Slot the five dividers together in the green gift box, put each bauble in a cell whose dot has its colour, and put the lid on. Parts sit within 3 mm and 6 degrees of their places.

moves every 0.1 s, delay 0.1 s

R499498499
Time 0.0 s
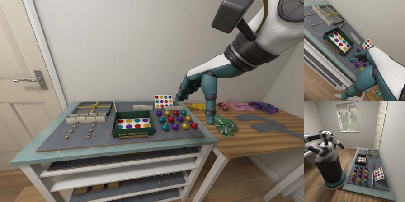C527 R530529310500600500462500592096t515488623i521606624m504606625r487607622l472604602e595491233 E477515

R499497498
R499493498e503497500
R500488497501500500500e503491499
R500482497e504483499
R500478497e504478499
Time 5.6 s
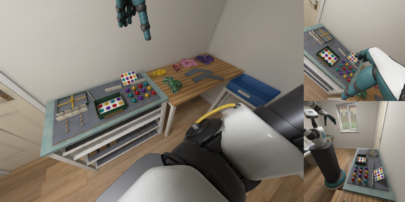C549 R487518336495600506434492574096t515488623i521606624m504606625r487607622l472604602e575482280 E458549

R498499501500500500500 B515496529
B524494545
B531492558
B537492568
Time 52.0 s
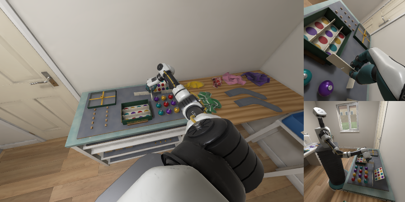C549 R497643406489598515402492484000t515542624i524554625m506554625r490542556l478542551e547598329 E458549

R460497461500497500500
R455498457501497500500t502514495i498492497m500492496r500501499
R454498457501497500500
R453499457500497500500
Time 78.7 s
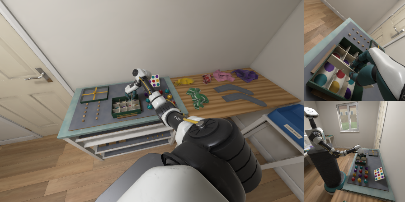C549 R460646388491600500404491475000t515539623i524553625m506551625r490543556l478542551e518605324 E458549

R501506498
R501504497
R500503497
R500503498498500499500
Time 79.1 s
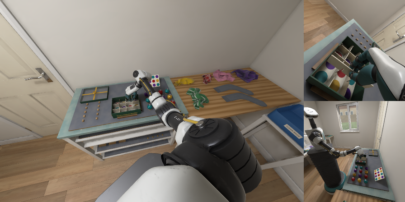C549 R460649388489599502405491470000t515539624i524553625m506551625r490543556l478542551e519605324 E458549

R500505499495500499500
hold
hold
hold
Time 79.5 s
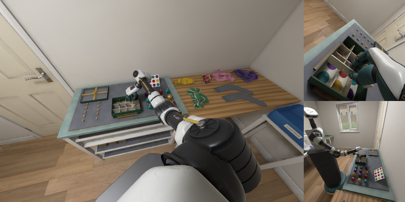C549 R460651388490599498405490471000t515539624i524553625m506551625r490543556l478542551e517604325 E458549

hold
R500498499
R500499499
R500502499499500499500
R500506499
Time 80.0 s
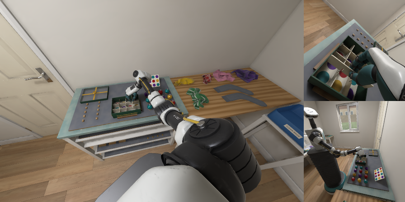C549 R460651388490599498405490471000t515539624i524553625m506551625r490543556l478542551e517604325 E458549

R500508499
R500508499
R500510499
R499513498
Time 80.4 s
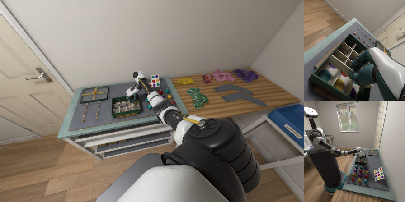C549 R460655388491600497405490471000t515539624i524553625m506551625r490543556l478542551e515603326 E458549

R500516498
R500515498
R500512499
R500510498
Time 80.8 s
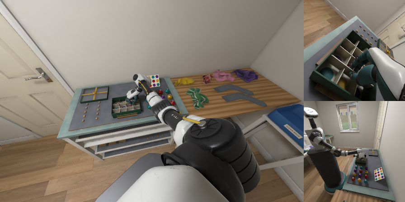C549 R460661388491600497405490471000t515539624i524553625m506551625r490543556l478542551e513602326 E458549

hold
hold
hold
hold
hold
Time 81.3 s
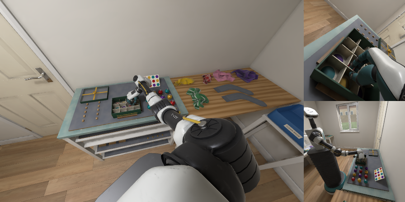C549 R460663388491600497405490471000t515539624i524553625m506551625r490543556l478542551e512601326 E458549

R500499498
R501500498
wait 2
Rt500508498i499497499m499496498
R500501498t501500500i500499500m500499500
Rt500498500i500502500m500502500
Rt500496500i500504500m500504500
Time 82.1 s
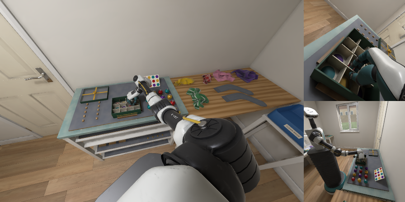C549 R460663388491600497405490471000t515539624i524553625m506551625r490543556l478542551e512601327 E458549

Rt500492500i500511500m500512500r500499502l500499501
R500497499t500491500r500498504l501497503
R500489498t500496500i500506500r500499503l501497505
R500480498r500499506
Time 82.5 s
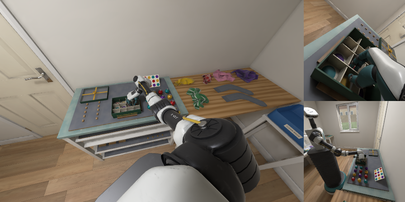C549 R460664388491600497405490471016t515531624i524562625m506561625r490542558l478541552e512601326 E458549

R501467498l500500505
R501460499r500499505
R500461499r500500502
R500472498r500500502l501500502
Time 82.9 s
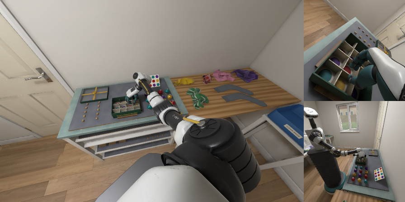C549 R460654388491600497405491471018t515530624i524563625m506564625r490541564l478539558e516603326 E458549

R500484498
hold
hold
hold
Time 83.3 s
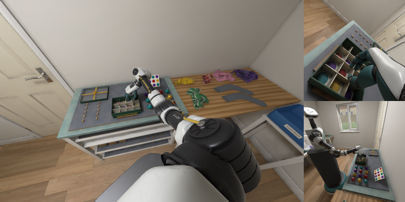C549 R460647388491600497405490471018t515531624i524563625m506564625r490541566l479539560e517603326 E458549

hold
Rt499495501i499506501m500496498
Rt499483503i497520503m499485486
Rt500468501i497533501m499480468
Rt500464498i494534497m500487460
Rt501473496i494523495m501497468
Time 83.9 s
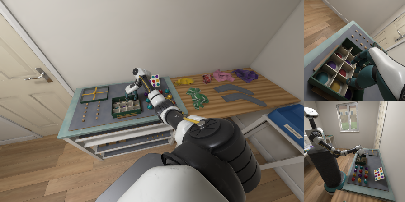C549 R460647388491600497405490471036t514515627i522583628m505548609r490541566l479539560e517603326 E458549

Ri495510497m501500482
Ri497503499m500499492
hold
R501498499t500510501i500495501
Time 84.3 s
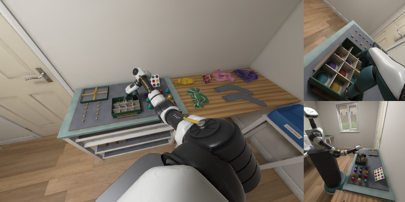C549 R460647388491600497405490471072t515488623i516606624m506544576r490541566l479539560e517603326 E458549

R507499501500502500500t500517502i500489502
R515500503500504499500t500516501i500487501
R521500505500506499500t500512500i500487500
R523500506500506499500t500511500i500489500
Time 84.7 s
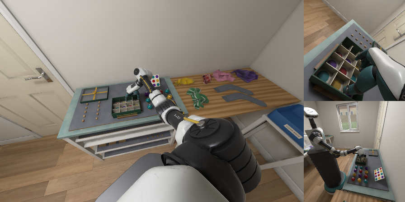C549 R463647389491600497404491473052t515502625i515595626m506543575r490541566l479539560e519603326 E458549

R524500507500507499500t500513500i500488500
R524500507500507499500t500513500i500487500
R523500507500506498500t500510500i500488500
R523500507501506498500t500509500i500488500
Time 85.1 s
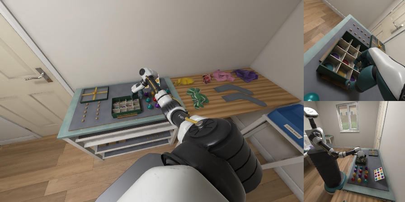C549 R472648392492600497402492481030t515517625i515579625m506543575r490541566l479539560e526604326 E458549

R523501507501506498500t500508500i500488500
R524501507501507499500t500500499i500497500
R524500507500507499500t500505499i500493499m500500499r500500499l500500499
R524500506500506499500t500504500i500497500r500499500l499500500
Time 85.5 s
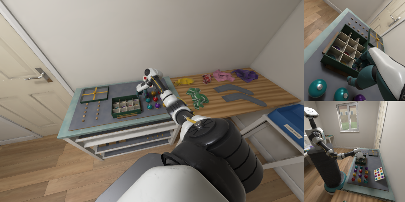C549 R481649395495600499401494489014t515526624i516567626m506543575r490541566l479539560e534604326 E458549

R524500507500506498500t500503500l500499500
R523500507500506498500i499500500r500500501l500500501
R523500507500507498500t500506499i501492498r500501499l501500499
R523500506501507499500t500502500i500499500m500500501r500501500l500501500
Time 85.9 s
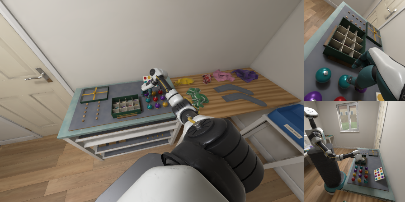C549 R490650398497600499400496498010t515529624i515564626m506543574r490540566l479539560e540603327 E458549

R524500506501506499500t500505499i501494499m500501500r500500499l500500499
R524500507501506499500t499498501i499503501r500500501l500500501
R523500507500507498500
R522501506500507498500t500498501m500500501
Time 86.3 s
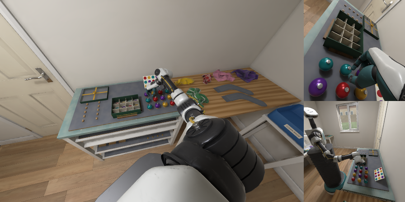C549 R499650401498600500400498506004t515532624i516559625m506544574r490540566l478539559e546601326 E458549

R519504505500506499500
R516508504500504499500i500501500
R509511502
R505511500
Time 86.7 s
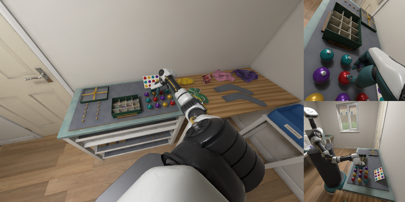C549 R506653404499600500401500514008t515530625i515562625m506544575r490541566l479539560e550600326 E458549

R501508499
hold
hold
hold
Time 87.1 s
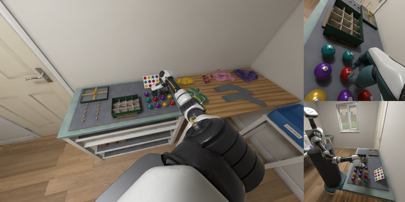C549 R508656404500600500401500514008t515530625i516563625m506544575r490541566l479539560e549600326 E458549

hold
hold
hold
R500497499
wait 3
R499503498t500506500i500495500
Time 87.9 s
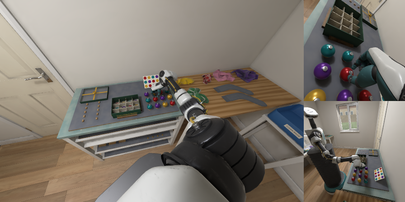C549 R508656404500600500401500514008t515530625i516563625m506544575r490541566l479539560e549600326 E458549

R499507498
R499507498t500506500i501495500
Rt500506500i501495500
Rt500504499i501496499m500500499r500500499l500500499
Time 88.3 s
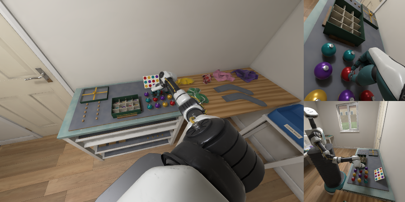C549 R508658405500600500401500515001t515535625i516559626m506544575r490541566l479539560e548601326 E458549

Rt500509497i501491497m500500497r500500497l500500498
Rt501513495i502487495l501500497
Rt501513495i502487495m500500497r500500497
Rm500500497r500500497l501501497
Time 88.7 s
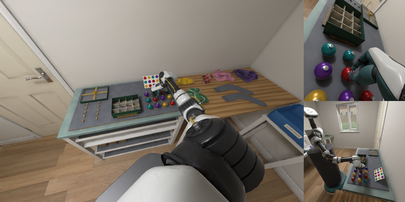C549 R508658405500600500401500515000t515537625i516558626m506544572r490541564l479539558e548601327 E458549

R500497499m500500497
R500487499m500500497r500500497l500500498
R498475499m500500497r500500497l500500498
R491460498
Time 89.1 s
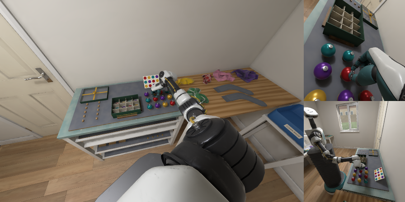C549 R508656405500600500401500514000t515536624i516558625m506544569r490540560l479540555e548600326 E458549

R481454495500501500500m500500497r500501497l500501498
R465463493500504500500
R452478492500508500500t502512496m500500497l500501498
R442491491500510500500m500500497r499501498
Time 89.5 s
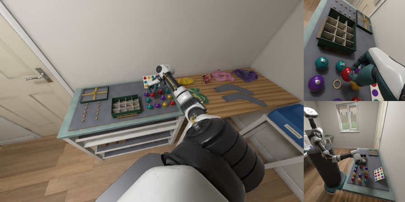C549 R499642403500600500402500518000t515536624i516558625m506544565r491541557l479541553e549599327 E458549

R439495491500510500500
R440498491500509500500
R441497491501509500500
R442498491501509500500
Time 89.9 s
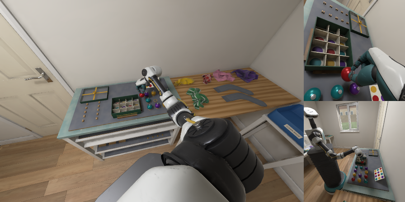C549 R477641401500600499405500530000t515536624i516557625m506544563r490542556l478541551e534606324 E458549

R441497491501509500500
R440497491500509500500
R440497491500509500500
R441498490501509500500
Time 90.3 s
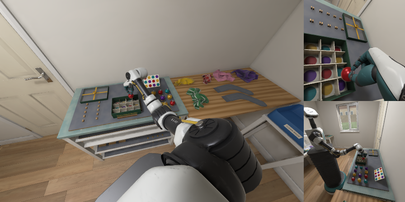C549 R457641398500600500408500540000t515536624i516557625m506544563r490542556l478541551e513608321 E458549

R441498491501509500500
R443499491501509500500
R447501492501508500500
R462510493501506500500
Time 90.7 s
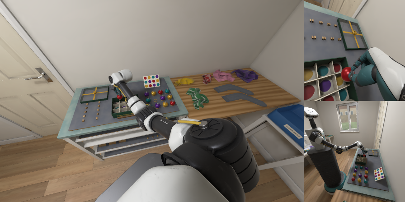C549 R432641395500600500415500552000t515536624i516557625m506544563r490542556l478541551e495603316 E458549

R479516495
R493514497
hold
R500499499
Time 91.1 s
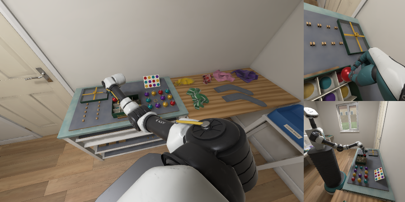C549 R424646394500600500417500555000t515536624i516557625m506544563r490542556l478541551e487599315 E458549

hold
hold
R500505499
R501513499
